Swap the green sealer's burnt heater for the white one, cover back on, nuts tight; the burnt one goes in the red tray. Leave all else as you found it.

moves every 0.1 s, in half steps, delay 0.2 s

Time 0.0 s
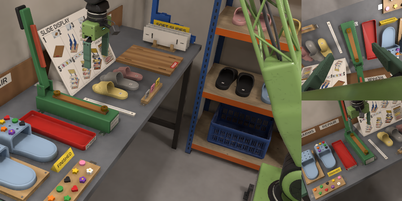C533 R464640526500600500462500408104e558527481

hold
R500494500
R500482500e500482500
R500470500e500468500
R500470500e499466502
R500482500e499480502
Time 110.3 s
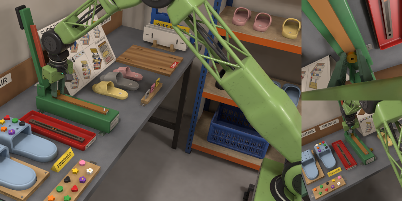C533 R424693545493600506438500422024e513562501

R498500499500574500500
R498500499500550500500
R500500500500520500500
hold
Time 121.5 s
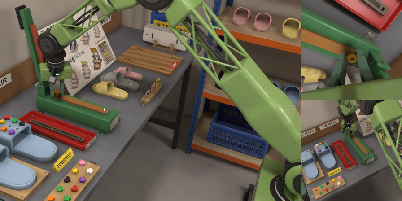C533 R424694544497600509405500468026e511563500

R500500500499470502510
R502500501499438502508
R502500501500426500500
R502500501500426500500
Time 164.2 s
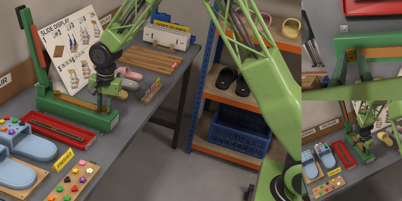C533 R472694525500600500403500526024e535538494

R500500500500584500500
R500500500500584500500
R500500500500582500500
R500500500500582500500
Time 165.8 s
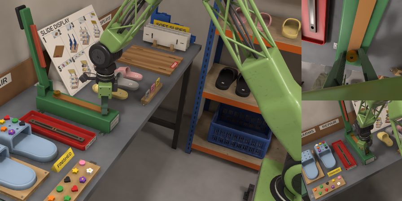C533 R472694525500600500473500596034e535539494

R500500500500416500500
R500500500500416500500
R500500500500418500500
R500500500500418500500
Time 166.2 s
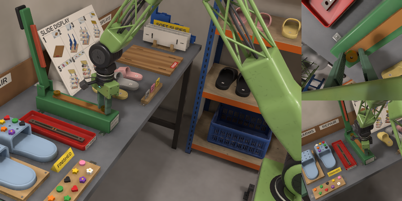C533 R472694525500600500422500563034e535539494

R500500500500416500500
R500500500500416500500
R500500500500418500500
R500500500500418500500
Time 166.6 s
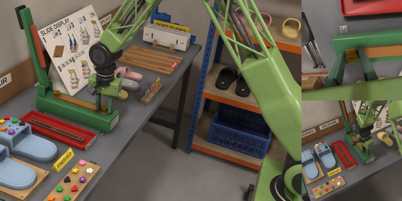C533 R472694525500600500401500514034e535539494

R500500500500418500500
R500500500500418500500
R500500500500416500500
R500500500500416500500
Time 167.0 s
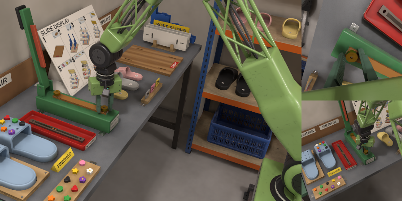C533 R472694525500600500415500448034e535538494

R500500500500418500500
R500500500500418500500
R499500502500416500500
R499500502500416500500
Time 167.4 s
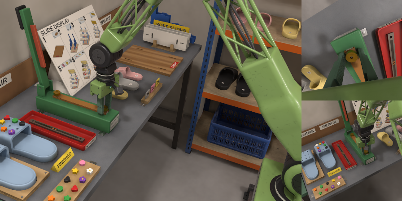C533 R472694525500600500461500408034e535539494

R500500500500418500500
R500500500500418500500
R500500500500416500500
R500500500500416500500
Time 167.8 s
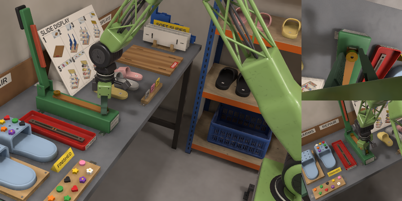C533 R472694525500600500514500401034e535539494

R500500500502418501500
R500500500502418501500
R500498500500418500500
R500500500500418500500
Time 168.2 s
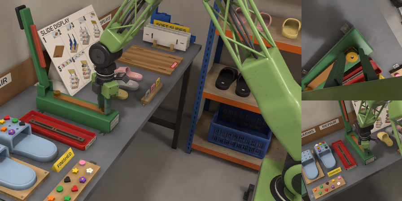C533 R472694525500600500569500428034e535539494

R500500500500422500466
R500500500500472500500
R500500500500536500500
R500500500500572500500
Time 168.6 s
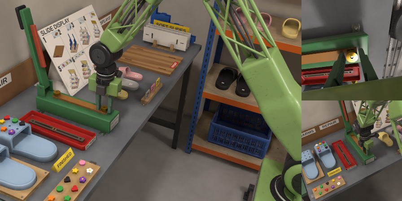C533 R472694525500600500598500479034e535539494

R500500500500582500500
R500500500500584500500
R498500499500584500500
R498500499500582500500
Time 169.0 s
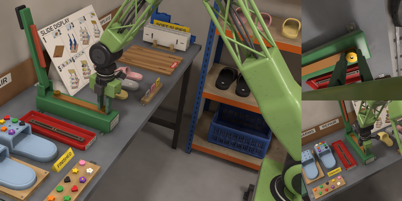C533 R472694525500600500582500443024e535539494

R500500500500582500500
R499500502500582500500
R499500502500582500500
R498500499500582500500
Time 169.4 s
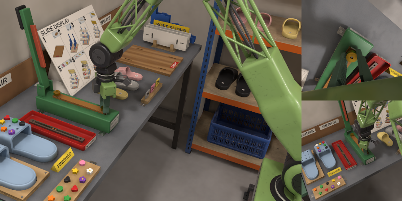C533 R472694525500600500534500406024e535538494

R498500499500582500500
R497500500500582500500
R499500502500582500500
R499500502500584500500
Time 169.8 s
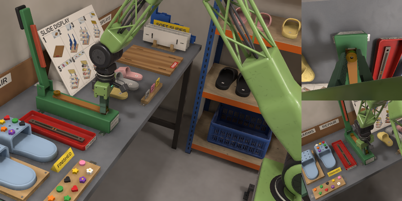C533 R472694525500600500474500404024e535538494

R499500502500584500500
R497500500500582500500
R497500500500582500500
R499500502500582500500
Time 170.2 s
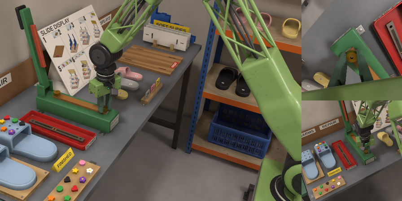C533 R472694525500600500423500437024e535539494

R499500502500582500500
R499500502500582500500
R499500502500580500500
R499500502500578500500
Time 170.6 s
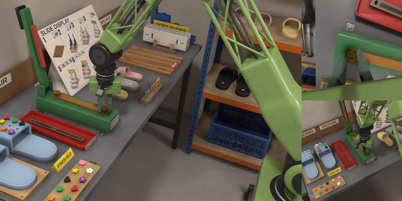C533 R472694525500600500400500492024e534539494

R499500502499574502500
R499500502500568500500
R499500502500562500500
R500500500500556500500
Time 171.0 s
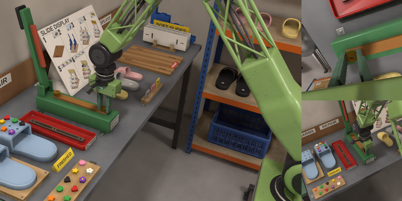C533 R472694525500600500412500547024e535539494

R500500500500544500500
R500500500500526500500
hold
hold
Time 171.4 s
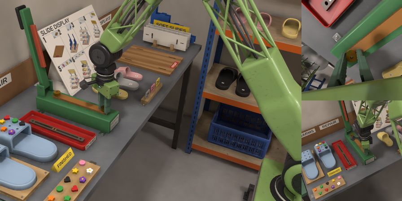C533 R472694525500600500436500577025e535539494

R500500500500502500511
hold
hold
hold
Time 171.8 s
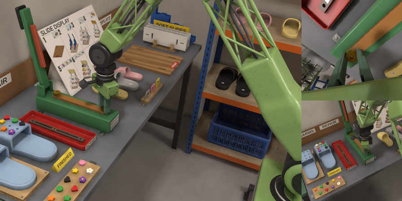C533 R472694525500600500439500579027e535539494

R499500502
R500484500
R500460500500500500534
R512434494
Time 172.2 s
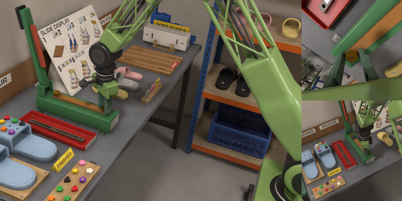C533 R472694525500600500439500580036e535539494

R527420488
R545416477
R557422471
R561430469
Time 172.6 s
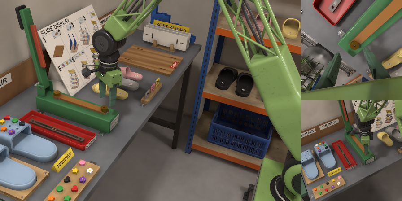C533 R477677523500600500439500580071e547528487

R560434470
R549446475
R536460482
R520478490
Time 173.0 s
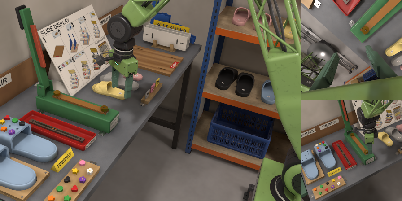C533 R489664517500600500439500580070e559520481

hold
hold
hold
hold
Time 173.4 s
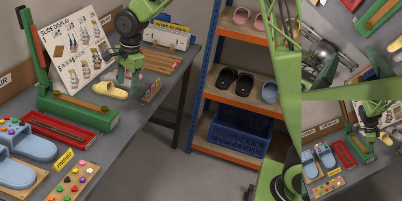C533 R492660515500600500439500580070e566516478

hold
hold
hold
hold
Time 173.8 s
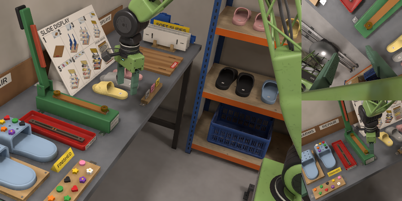C533 R492660515500600500439500580070e566516478

hold
hold
hold
hold
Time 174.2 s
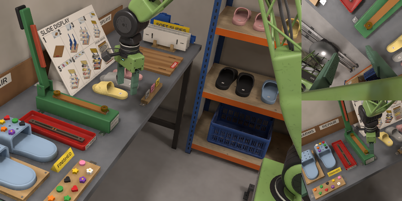C533 R492660515500600500439500580070e566516478

done
